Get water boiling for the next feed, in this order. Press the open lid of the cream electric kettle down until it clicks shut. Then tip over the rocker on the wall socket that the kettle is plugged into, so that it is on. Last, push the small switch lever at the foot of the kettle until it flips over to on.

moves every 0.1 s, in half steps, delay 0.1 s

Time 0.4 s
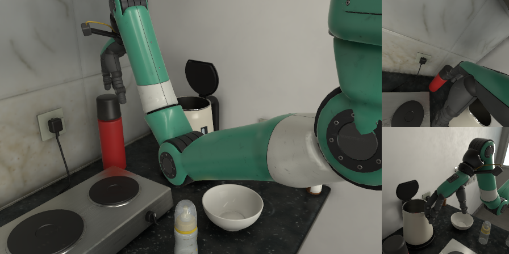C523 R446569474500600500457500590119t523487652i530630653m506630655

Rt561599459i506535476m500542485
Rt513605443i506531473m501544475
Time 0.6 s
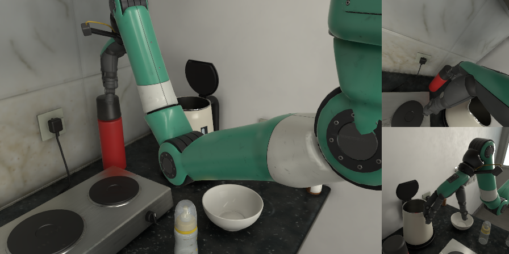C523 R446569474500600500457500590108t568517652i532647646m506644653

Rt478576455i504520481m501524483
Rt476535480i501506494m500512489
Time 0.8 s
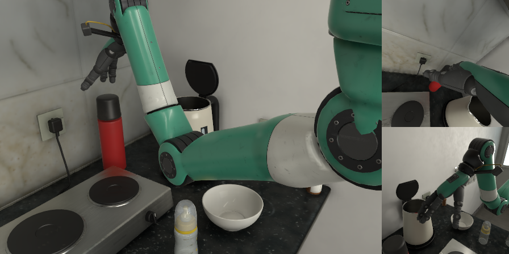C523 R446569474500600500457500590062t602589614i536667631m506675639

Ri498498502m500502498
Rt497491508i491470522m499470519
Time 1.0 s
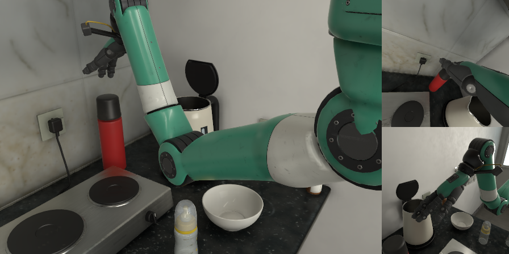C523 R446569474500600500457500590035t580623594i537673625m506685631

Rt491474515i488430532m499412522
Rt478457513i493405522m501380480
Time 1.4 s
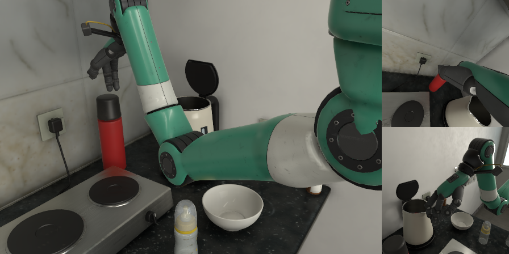C523 R446569474500600500457500590000t566600609i525604659m506594648

hold
Rt490491494i500497499m501498492
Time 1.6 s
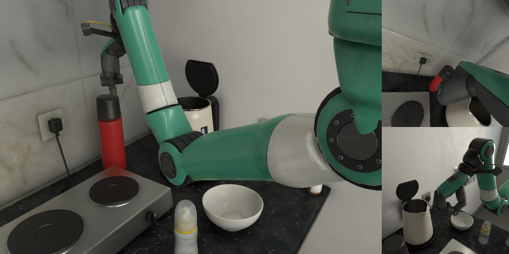C523 R446569474500600500457500590000t543567607i525567656m508556601

Rt495497496i501496499
R505498504501500502500t496497498i501494499
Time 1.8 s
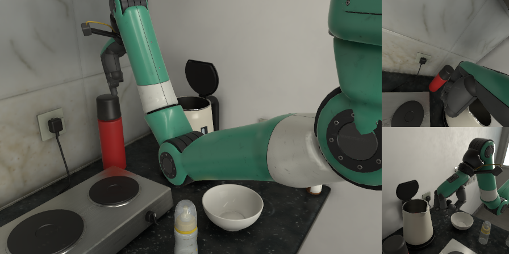C523 R446569474500600500457500590000t533558602i525565655m508555597

R515496509502498503500
R532492520505498508500i500499500
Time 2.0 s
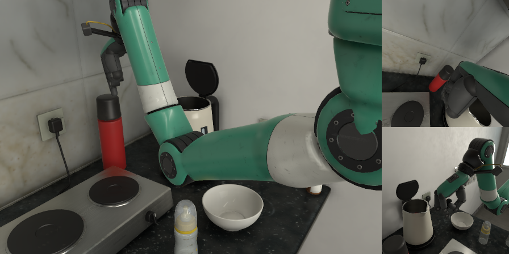C523 R446569475499600501457499590000t531556600i526563654m509554594

R550486530511496514500i500499500
R567482540514494517500i500499500
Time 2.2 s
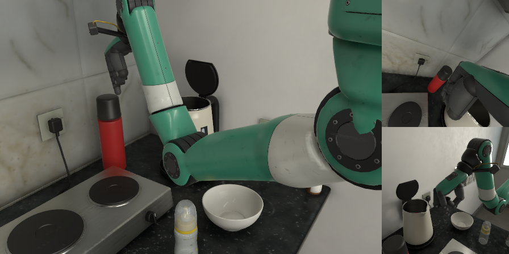C523 R449568477497600503456496590000t530555600i526561654m509554593

R580480550516494521500
R585478554517492522500
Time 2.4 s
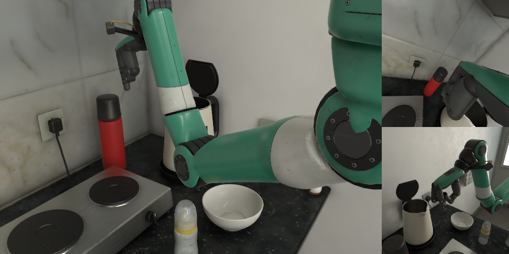C523 R456566481490599508455488588000t529555600i526561654m509554593

R588478555518492524500
R588478555518492524500i500499500
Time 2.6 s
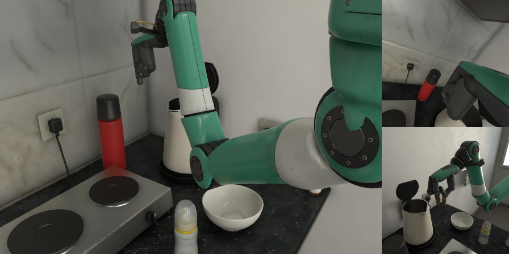C523 R466563488481597514453478586000t529555600i526560654m509554593

R586478556515494524500
R586480556515494524500i500499500
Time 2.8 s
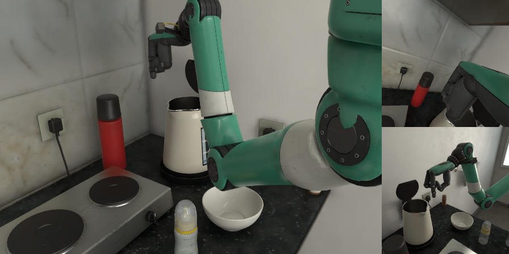C523 R475560494472594520453468582000t529555600i526560654m509554593

R586480556517492522500
R586480556517494522500
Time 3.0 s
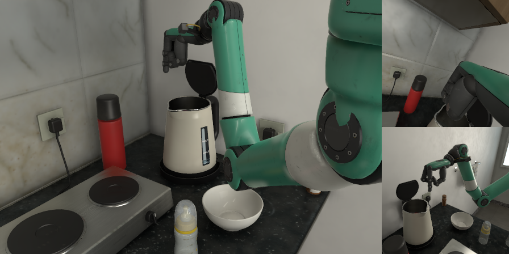C523 R484558500464590525454460579000t529554600i526560654m509554593

R586480556517494522500
R585482557516494521500
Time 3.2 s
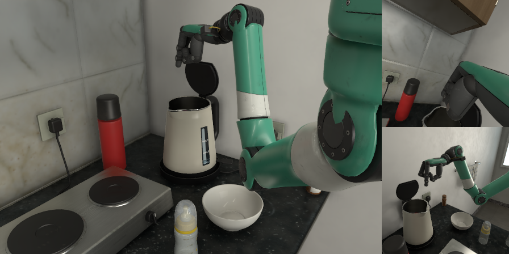C523 R493555507456585529456451575000t529554600i526559653m509554593

R585482557515494519500
R584482556515494519500
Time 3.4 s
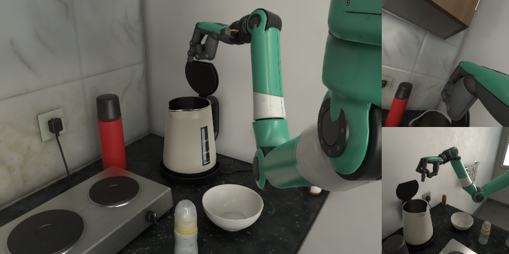C523 R503553513449579533458443571000t529555600i526559653m509554593

R581484555514496517500
R572488549511498514500
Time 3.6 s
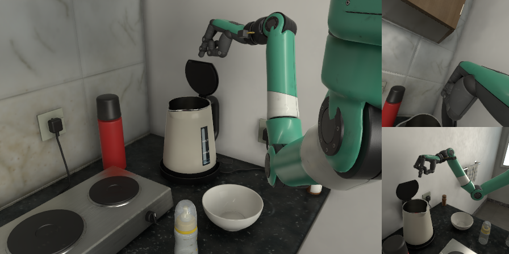C523 R512550519442573536461436566000t529555600i526559653m509554593

R557492540507498510500
R540496529504498507500
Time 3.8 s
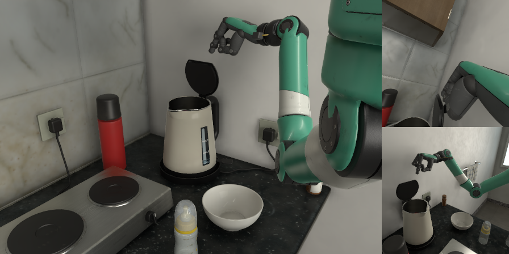C523 R520549525438568538463432563000t529555600i526559653m509554593

R524500518
R513500508
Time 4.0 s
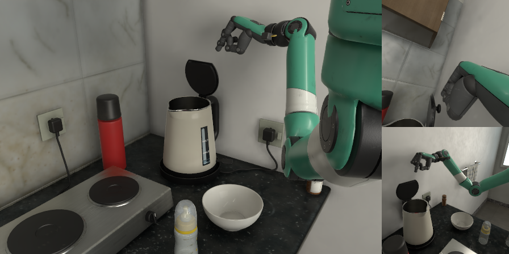C523 R524548528435566538465430562000t529555600i526559653m509554593

hold
hold
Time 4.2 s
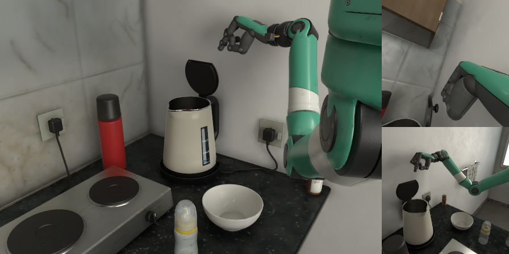C523 R526548529435566539465429561000t529555600i526559653m509554593

hold
R500500500
R499502503
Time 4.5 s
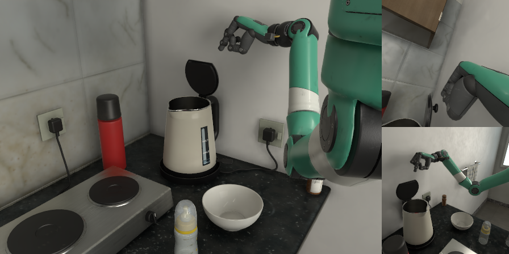C523 R526548529436566539465429561000t529555600i526559653m509554593

R497510507
R493522512
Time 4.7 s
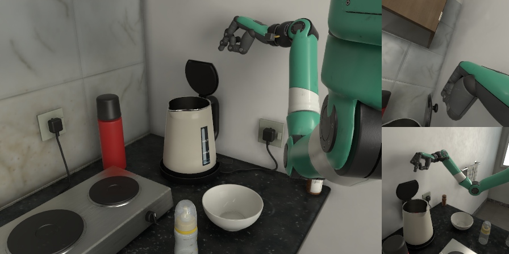C523 R526549530436566539465429561000t529555600i526559653m509554593

R489542519
R485556524
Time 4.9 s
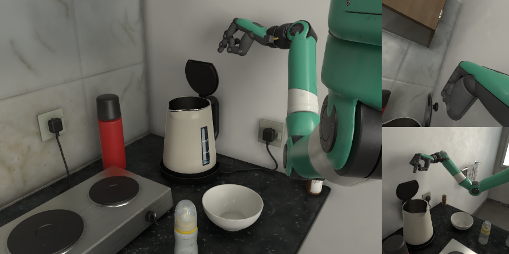C523 R525551531436566539465429561000t529555600i526559653m509554593

R483560521
R483556511
